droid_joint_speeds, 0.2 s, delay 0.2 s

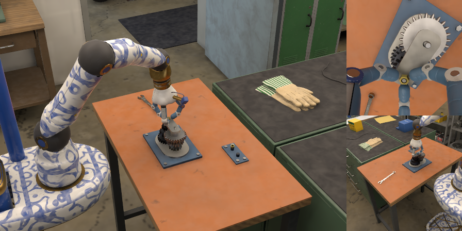R joints 48 30 71 115 -39 55 -137, 472 59 104, 11 -1 -99, -99 1 -11, 19, tips 0 -18 132, 15 9 133, -15 9 132. Torso joints 509. Base. Camera -28 -1233 1078, 31 76 -57, 92 -39 -2

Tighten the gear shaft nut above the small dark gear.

[-0.19, 0.26, -0.09, -0.35, 0.16, 0.49, -0.16, 0.86, 0.000, 0.000, 0.000, 0.000, 0.000, 0.000, -0.005, 0.001, 0.005, 0.000, 0.000, 0.000, 0.00]
